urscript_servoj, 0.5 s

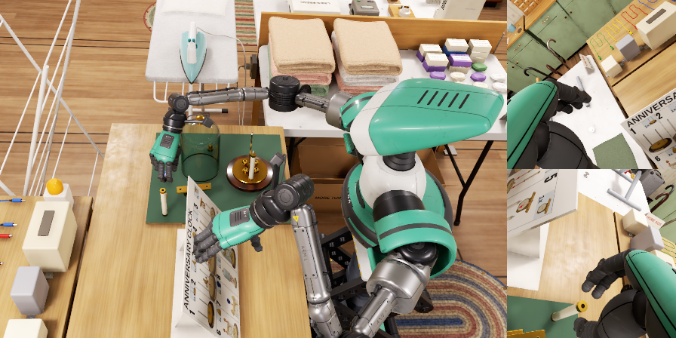R joints 77 44 -67 65 104 -71 -54, 599 -222 198, -1 1 -100, 36 93 0, 30, tips 15 24 125, 24 70 125, 6 70 125, -10 41 66, -21 39 59. L joints 89 53 -36 113 73 -115 45, 436 240 492, 0 0 -100, -100 0 0, 96, tips 15 12 123, 21 -106 124, 4 -106 125, -13 -107 122, -28 -104 102. Torso joints 292. Base. Camera 473 801 1336, -8 -67 -73, -100 4 7
servoj([1.3429, 0.7625, -1.1698, 1.1347, 1.8151, -1.2423, -0.9460]) # right
rq_move(174) # right
set_thumb([0.015, 0.024, 0.125]) # right
set_index([0.024, 0.070, 0.125]) # right
set_middle([0.006, 0.070, 0.125]) # right
set_ring([-0.010, 0.041, 0.066]) # right
set_little([-0.021, 0.039, 0.059]) # right
servoj([1.5589, 0.9288, -0.6245, 1.9774, 1.2819, -2.0052, 0.7801]) # left
rq_move(0) # left
set_thumb([0.015, 0.012, 0.123]) # left
set_index([0.021, -0.106, 0.124]) # left
set_middle([0.004, -0.106, 0.125]) # left
set_ring([-0.013, -0.107, 0.122]) # left
set_little([-0.028, -0.104, 0.102]) # left
set_torso([0.292])
set_base([0.000, 0.000, 0.0000])

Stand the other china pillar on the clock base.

servoj([1.3539, 0.6015, -1.1726, 0.8947, 1.7935, -1.2441, -1.0721]) # right
rq_move(175) # right
servoj([1.5581, 0.9293, -0.6238, 1.9769, 1.2829, -2.0046, 0.7800]) # left
